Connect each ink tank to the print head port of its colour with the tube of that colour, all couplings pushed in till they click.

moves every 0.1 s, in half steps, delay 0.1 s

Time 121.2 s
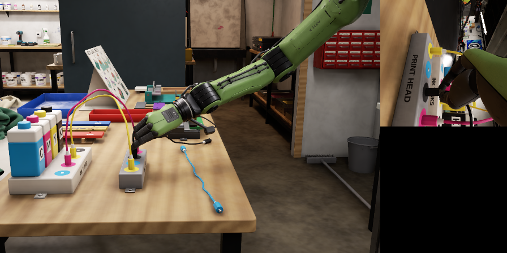C514 R466577513424562521461483409000t511544622i517560627m507545563r490543556e566529567

R529476488524516489500t503492501i498498498m500498507r500499505
R560458490511504492500t502484501i498509499m500499507r500498509
R582450513499516488500t501483502i499513501r500498507
R586458541492536483500t500489501i499511501m500500502r500499505
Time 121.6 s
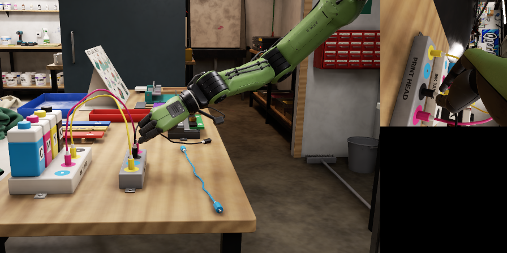C514 R471572511431563536452498412000t515536623i516558624m507543569r490541561e566529568

R571476559491554482500m500500502
R553494568492564483500m500500502
R542502573492568489500m500500502
R541502574492568493500m500500502
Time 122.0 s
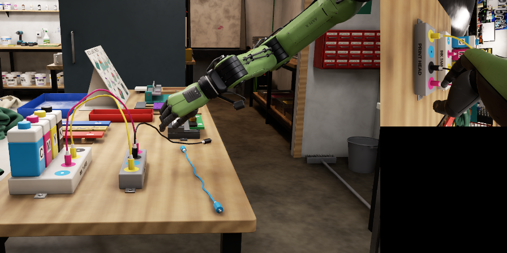C514 R487567523454572551426500433016t515525624i515569626m507543572r490540566e566521577

R540502577493570498500
R539504578496570501500i500499500
R534506579498570504500
R531508579502568506500
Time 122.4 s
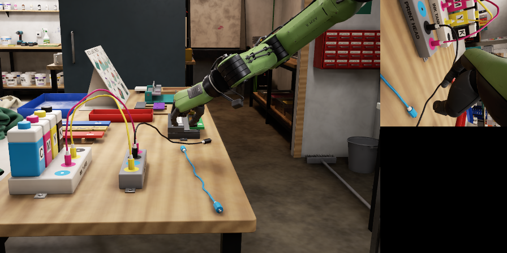C514 R498568541488576563402499481016t515525624i515569626m507543574r490540566e566520578

R530512580505568506500
R529516578505568506500
R523526578508568504500
R519534576510566500500
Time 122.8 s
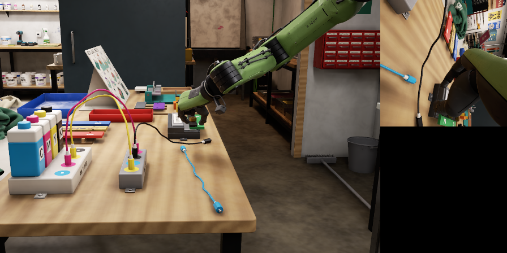C514 R504571556512575565403495524016t515525624i515569626m507543574r490540566e566522577

R513540568511562494500
R510542557508554491500
R508536541506542488500
R507528530503530488500
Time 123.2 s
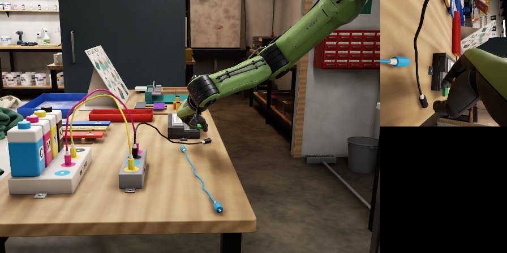C514 R508580570545569556425495566016t515525624i515569626m507543574r490540566e565527569

R505516514501518492500
hold
hold
R501498502
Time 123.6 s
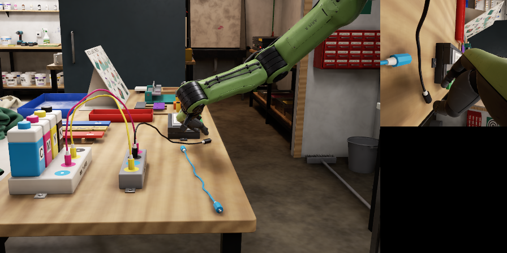C514 R509583573555567551433498574016t515525624i515569626m507543574r490540566e562529563

hold
R500500500
R502506503t500502500i500497499
R508518511t501509498i501490497m500500498r500500498
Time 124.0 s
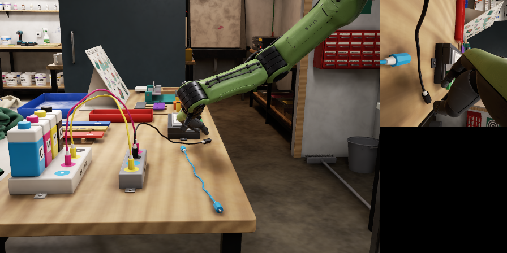C514 R509582573555567551433498574016t515525624i515569626m507543574r490540566e562529564

R513528518t500503499i500496499m499500500r500500499
R513532518500502500500t501509498i501491498m500500498r500500498
R511530514t499496502i499505502m500500502r500500501
R509526508498500501500t499495502
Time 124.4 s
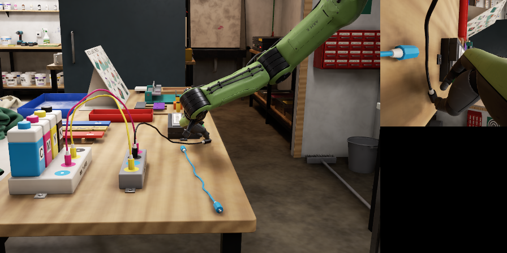C514 R512588576555566551434498575004t516532623i516560623m506543572r490540564e564530564

R505518504
R503508500t500498500
Ri500501500
hold
